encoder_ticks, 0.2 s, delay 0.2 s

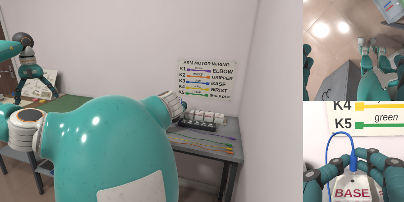R joints 81 0 120 96 45 -46 -23, 526 -636 930, 71 -71 1, -71 -71 4, 5, tips 0 -12 145, 12 9 146, -12 11 146. L joints 115 82 -61 112 -58 109 -27, 366 244 1179, 0 0 -100, 0 -100 0, 126, tips 0 75 145, 12 -74 147, -12 -74 147. Torso joints 461. Base. Camera -541 104 1453, 85 -39 -36, -42 -91 -1
2970,2044,3410,3142,2558,1526,1785,5,0,-12,145,12,9,146,-12,11,146,3354,2986,1356,3327,1384,3287,1746,126,0,75,145,12,-74,147,-12,-74,147,461,0,0,2048

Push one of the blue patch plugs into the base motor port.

2940,2040,3399,3106,2616,1540,1740,0,0,10,133,12,-8,138,-12,-7,137,3354,2986,1356,3327,1384,3287,1746,126,0,75,145,12,-74,147,-12,-74,147,461,0,0,2048
